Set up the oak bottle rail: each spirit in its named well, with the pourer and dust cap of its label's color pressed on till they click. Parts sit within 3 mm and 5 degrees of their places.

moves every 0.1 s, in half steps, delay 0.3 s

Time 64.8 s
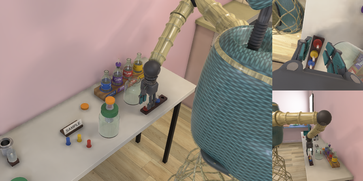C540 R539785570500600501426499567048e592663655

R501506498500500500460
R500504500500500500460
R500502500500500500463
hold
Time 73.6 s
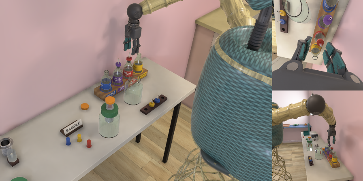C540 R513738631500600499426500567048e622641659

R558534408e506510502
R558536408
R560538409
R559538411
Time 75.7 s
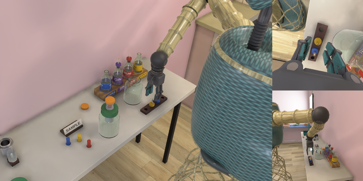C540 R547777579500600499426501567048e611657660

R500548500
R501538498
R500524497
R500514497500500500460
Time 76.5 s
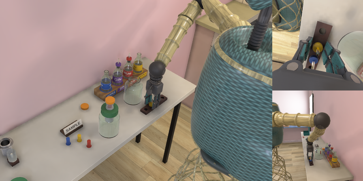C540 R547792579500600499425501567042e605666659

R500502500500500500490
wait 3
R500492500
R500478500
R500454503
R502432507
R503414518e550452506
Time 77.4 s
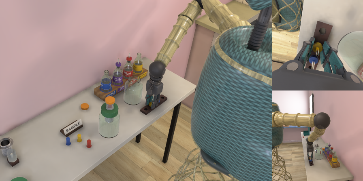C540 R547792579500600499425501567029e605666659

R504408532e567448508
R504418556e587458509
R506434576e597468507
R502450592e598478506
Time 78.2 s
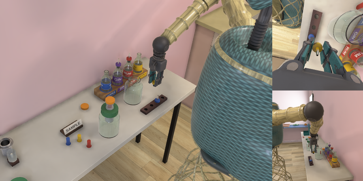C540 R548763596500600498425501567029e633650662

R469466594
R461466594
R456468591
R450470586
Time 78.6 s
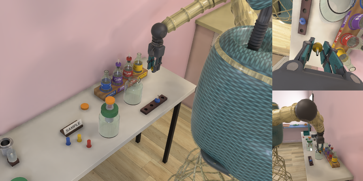C540 R546755618500600499425501567029e647649661

R445472582e473492501
R447482571
R453496557
R465502538
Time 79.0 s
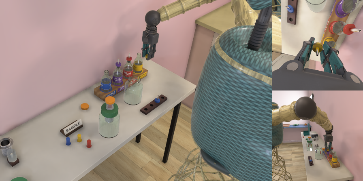C540 R537748639500600499425501567029e646646661

R479506521
R491506508
R497506500
hold
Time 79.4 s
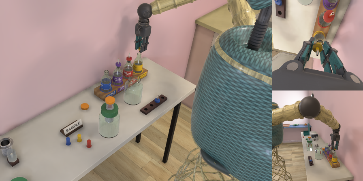C540 R528746651501600499425501567029e638645661

hold
hold
R501502496
R501506493
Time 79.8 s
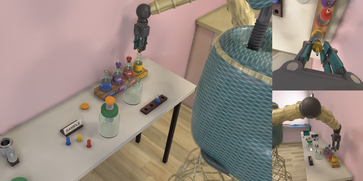C540 R526748653500600500425500567029e637646661

R501516493
R500528497
R498536499
R500538500
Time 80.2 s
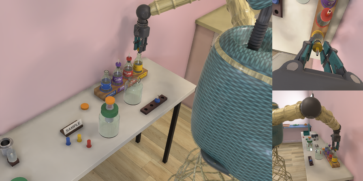C540 R526748652500600500425500567029e637646661

R501536498
R503540497
R501546498
R503546500496500499490
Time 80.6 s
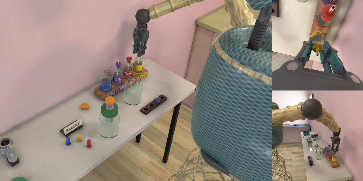C540 R525755652500600500425500567029e634647661

R503536500497500500490
R501526498498500499490
R503510497
R503492497498500499500
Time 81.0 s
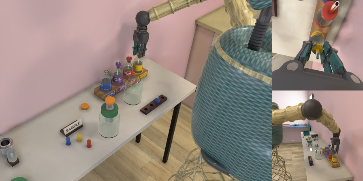C540 R526758652500600500425500567030e633648662

R501476498
R500462497
R500464497
R500478497
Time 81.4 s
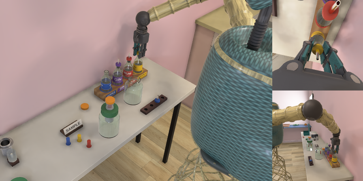C540 R526758652500600500425500567029e634649662

R498490499
hold
hold
hold
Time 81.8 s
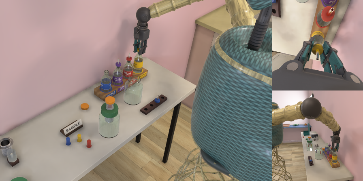C540 R526752652500600500425500567029e636647661

R500514497
R500532497
R501532498
R501518498500500500519
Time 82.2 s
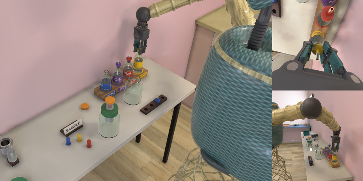C540 R526752652500600499425500567029e635646661

hold
R500496497
R500496497
R498494499
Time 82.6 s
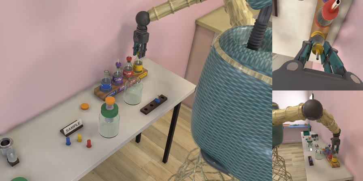C540 R526758652500600500425500567039e634648662

R500486500
R500474500e508496499
R500450497e517492499
R502432494
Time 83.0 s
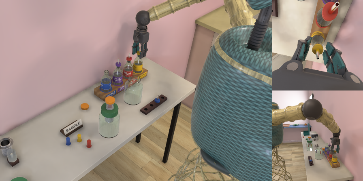C540 R526757652500600500425500567048e634648662

R506424487
R511428475
R521454452
R530484431
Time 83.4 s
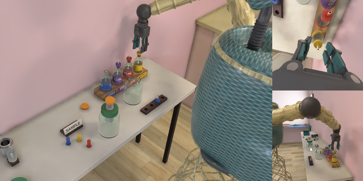C540 R526745652500600500425500567048e637646661

R538516419
R540536413
R540550413
R541558416e495520503
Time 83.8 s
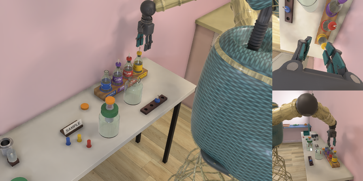C540 R531738640500600500426500567048e643642660

R538562419e490524505
R537562421e485522505
R537562418
R538562419
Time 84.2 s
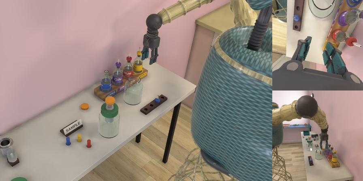C540 R539748624500600500425500567048e644645661

R538562419
R537560421
R535554429
R527546441e466528502
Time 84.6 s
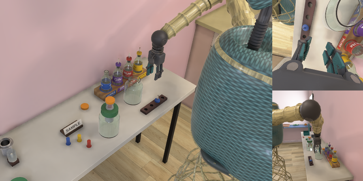C540 R548763604500600500426500567048e638649662

R518532460e477526502
R511520475
R505508488
hold
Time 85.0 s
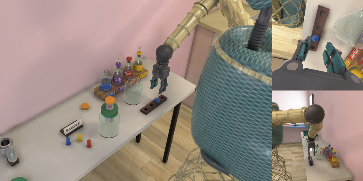C540 R555774590500600500425500567048e629655662

hold
R500500500
hold
R500500500
R499500502
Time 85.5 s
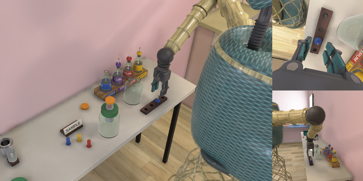C540 R556776588500600500425500567048e627657662

hold
R500500500
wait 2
R500516500
R500534500
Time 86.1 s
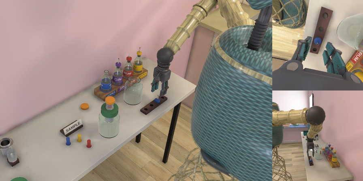C540 R556776588500600500425500567048e627657662

R498548499
R498552499
R501548498
R501538498
R501524498
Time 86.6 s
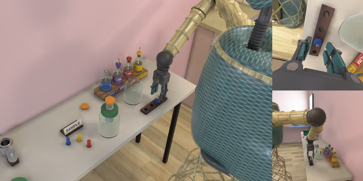C540 R555783588500600500425500567048e624660662

R501512498500500500460
R498506499500500500460
R498504499500500500460e504510501
R500502500500500500466e504506501
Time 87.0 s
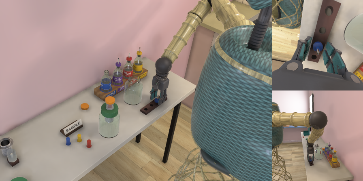C540 R556792588500600500425500567048e620664662

Re506502502
hold
hold
hold
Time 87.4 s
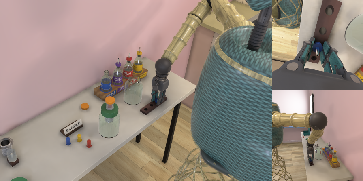C540 R556792588500600500425500567029e620665662

hold
R498490499
R496476499
R492452501
R489430501
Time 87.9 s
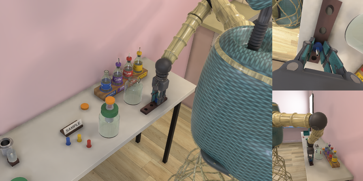C540 R556792588500600500425500567029e620665662

R479412503
R469400505e517446496
R461400506e514452496
R455404506
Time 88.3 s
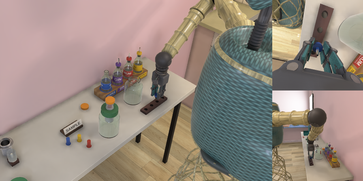C540 R554780589500600500426500567029e623660662

R441414507
R426426510
R410448512
R399468516
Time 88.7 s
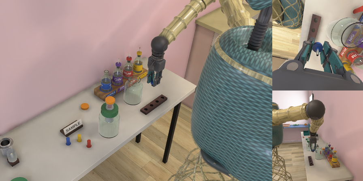C540 R545759591500600500426500567029e626648661

R393482516e427490484
R393486516
R393488516
R393488516
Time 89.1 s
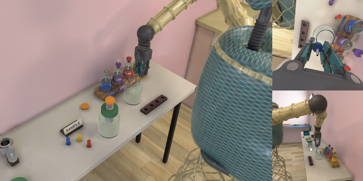C540 R525749594501600500426501567029e614640658

R393490516
R396492516
R408498515
R423504513
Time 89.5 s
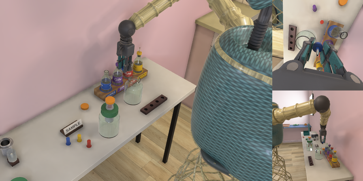C540 R501746598501600500426501567029e598638653

R447506510
R469508505
R489510501e494514500
R497508500
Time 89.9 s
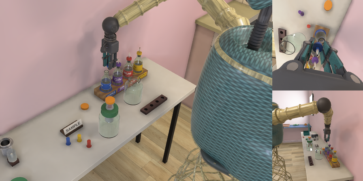C540 R482746601501600500426501567029e583640648

hold
hold
hold
hold
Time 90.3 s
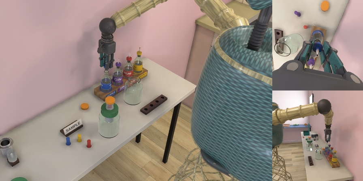C540 R480748602500600500425500567029e580642647

hold
R501498498
hold
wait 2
R503504497
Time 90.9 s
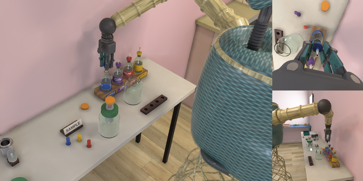C540 R480748602500600500425500567029e580642647

R504510495
R503522497
R500530497
R498538499
R500540500
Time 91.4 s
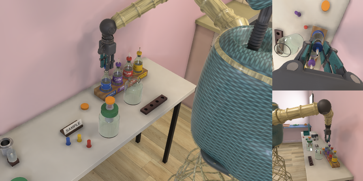C540 R480749601500600500425500567029e580642647

R501536498
R504540498
R503546500498500499500
R503546500
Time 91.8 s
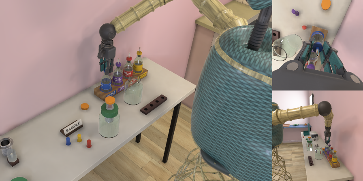C540 R480755601500600500426500567029e578645647

R503542500
R504530498
R504514498
R503496500
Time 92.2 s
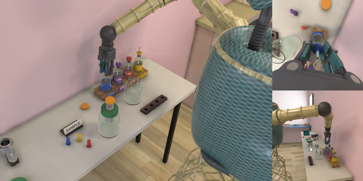C540 R480758601499600500426499567030e578647647

R503480500
R501464498
R503464497
R501478496
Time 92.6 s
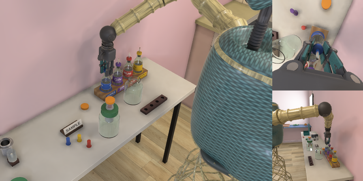C540 R480758601500600500426500567028e578647647

R500490497
hold
hold
R501496498
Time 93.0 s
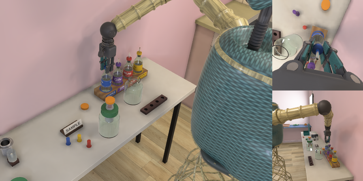C540 R480753601499600501426499567028e579644647

R501498498
R501514498
R501532498
R500532497
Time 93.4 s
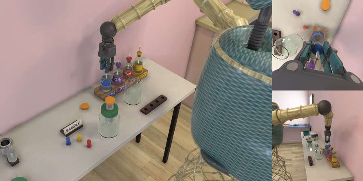C540 R480752601500600500426500567028e579644647

R501520498498500499519
hold
hold
R500498500
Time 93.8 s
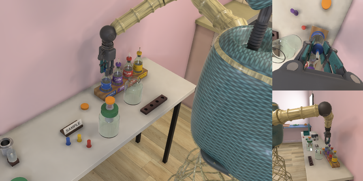C540 R480758601500600500426500567029e578646647

R497494500500500500489
R498486499
R501474498
R501452498
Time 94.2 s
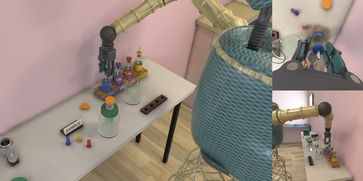C540 R480758601500600499426500567048e578647647

R498434496
R495426488
R491430474
R482454450e476482482
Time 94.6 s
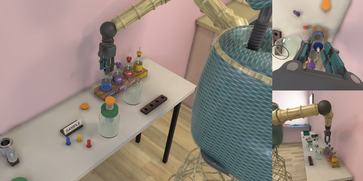C540 R480750601500600500426500567037e579644647

R474484430
R467512413
R465526406
R465536403
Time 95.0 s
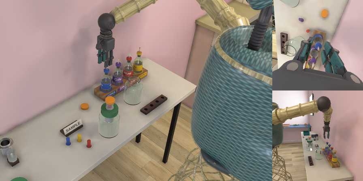C540 R477738593500600500426500567037e579637645

R466538405
R468538406
R466536405
R466536407
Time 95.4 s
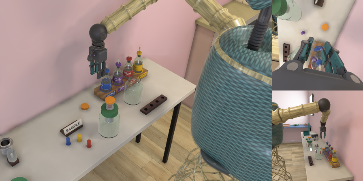C540 R470745573500600500426500567037e563638635

R466536407
R466538405
R468538406
R468538406
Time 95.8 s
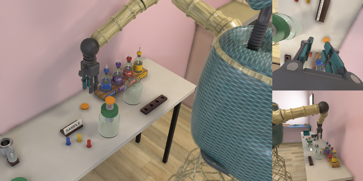C540 R462753553500600500426500567037e548642623

R466538407
R466536407
R468538406
R468542409
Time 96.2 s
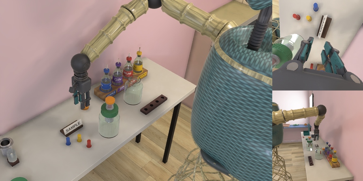C540 R454761533500600500426500567037e533649609

R470548416
R475550431
R480550446
R489538467
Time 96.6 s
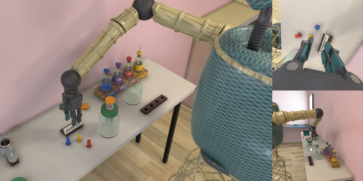C540 R447770513500600500426500567037e522657592

R494524482
R498512493498500499500
hold
hold
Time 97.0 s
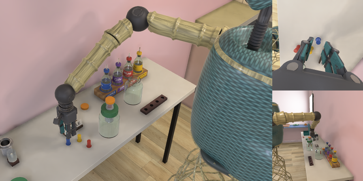C540 R443779502500600500426500567037e516666580

hold
hold
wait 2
R499500502
hold
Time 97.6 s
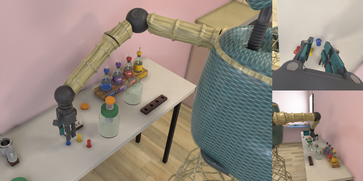C540 R442781502501600499426501567037e516667579

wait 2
R499512502
R500528503
R500540503
R499546502
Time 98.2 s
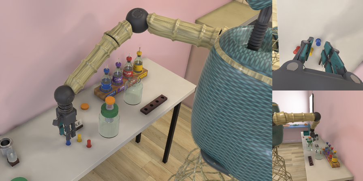C540 R442781502501600499426501567037e516667579

R499542502
R500534500
R501522498
R501512498500500503463
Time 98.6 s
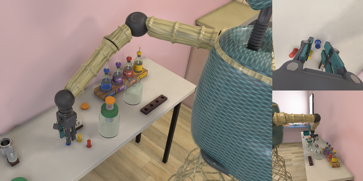C540 R442789503501600499426501567037e515673578

R500504500
R500502500500500500500
hold
hold
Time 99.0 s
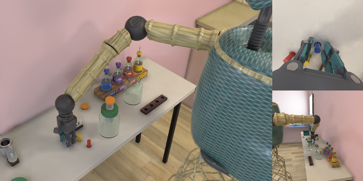C540 R442794503500600499426501567035e515676577

hold
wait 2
R500490500
R500474500
R502450504
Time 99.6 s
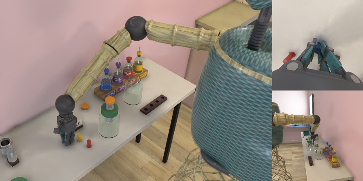C540 R442794503500600500426500567013e515676577

R503430508
R509412521
R512406535
R521414558
